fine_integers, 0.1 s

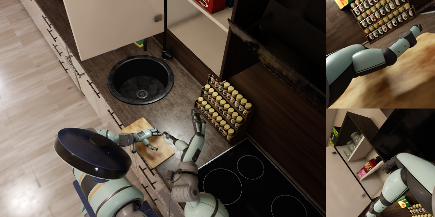R 305 -130 792, 11 99 -6, 91 -8 41, 96, tips 15 -12 123, 21 106 124, 4 106 125, -13 107 122. L 432 288 -6, 38 -8 -92, -92 -6 -38, 56, tips 116 -41 51, 22 -113 121, 4 -111 126, -14 -111 120. Camera -54 -583 1639, 33 51 -80, 83 -55 -1
30528,-13013,79223,-11206,-15274,-15497,9600,1493,-1201,12307,2112,10563,12425,394,10631,12533,-1255,10666,12163,43168,28815,-623,-20859,19947,-4933,5571,11550,-4088,5059,2154,-11259,12128,395,-11059,12557,-1388,-11112,11982

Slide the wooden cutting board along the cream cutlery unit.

30487,-12989,79239,-11201,-15283,-15504,9600,1492,-1200,12307,2113,10562,12425,393,10631,12533,-1256,10666,12164,40567,28761,-652,-20925,20008,-4877,5414,11592,-3943,5018,2152,-10858,12328,395,-11265,12403,-1529,-10881,12087
